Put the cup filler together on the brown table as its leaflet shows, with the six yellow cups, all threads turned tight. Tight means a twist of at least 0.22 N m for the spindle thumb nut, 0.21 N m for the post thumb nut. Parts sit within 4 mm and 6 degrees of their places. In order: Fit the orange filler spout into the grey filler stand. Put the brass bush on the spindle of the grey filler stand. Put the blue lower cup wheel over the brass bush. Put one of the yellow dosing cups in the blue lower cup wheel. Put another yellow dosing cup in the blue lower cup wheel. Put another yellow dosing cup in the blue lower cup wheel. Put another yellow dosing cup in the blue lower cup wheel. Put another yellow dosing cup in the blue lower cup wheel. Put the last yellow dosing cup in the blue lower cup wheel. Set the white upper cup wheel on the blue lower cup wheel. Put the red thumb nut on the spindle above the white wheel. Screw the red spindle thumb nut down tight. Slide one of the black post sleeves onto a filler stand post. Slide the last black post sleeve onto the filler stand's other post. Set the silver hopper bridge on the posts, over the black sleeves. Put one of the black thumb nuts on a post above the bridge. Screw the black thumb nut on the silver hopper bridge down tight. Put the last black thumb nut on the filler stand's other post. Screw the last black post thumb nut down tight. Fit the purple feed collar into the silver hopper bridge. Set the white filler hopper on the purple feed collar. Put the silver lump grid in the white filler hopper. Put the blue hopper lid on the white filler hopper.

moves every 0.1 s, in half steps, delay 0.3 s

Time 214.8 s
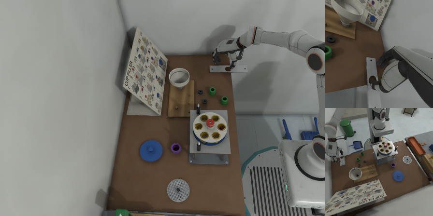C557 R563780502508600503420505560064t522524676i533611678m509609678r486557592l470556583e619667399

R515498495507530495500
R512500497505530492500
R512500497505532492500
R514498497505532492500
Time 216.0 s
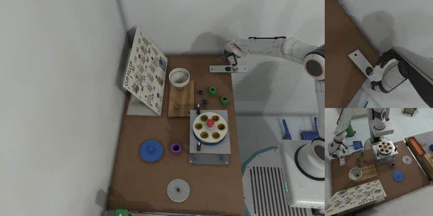C557 R573780501520598500487503599068t521522677i533611678m509611678r486557594l470556585e614664391

R510498497
R504498498
hold
hold
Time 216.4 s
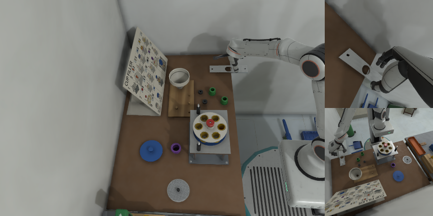C557 R578781501524597498507500600068t521522677i533611678m509611678r486557594l470556585e612665392

hold
R500510496
R500522496
R500534496
R500536498t500503500i500497500m500498500
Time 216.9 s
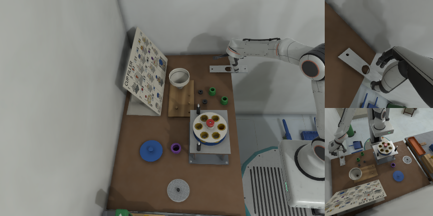C557 R578781501524597498508500600068t521522677i533611678m509611678r486557594l470556585e611665393

R500530498t501504500i500498500m500499500
R500520498t501511499i500496500m500496500r500501497l501500497
Rt500502500i500499500m500499500r500501500l501500500
Rt500498500r500500501
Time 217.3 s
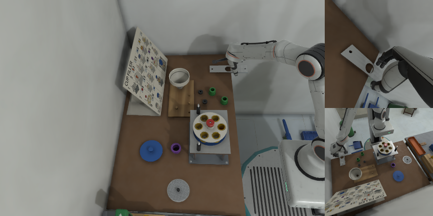C557 R578787501525597498508500600067t521522677i533610678m509610678r486557594l470556585e610668395

hold
R502498498t500502500i500497500m500498500
Rt500504500i500495500m500496500
Rt500505500i500495500m500496500
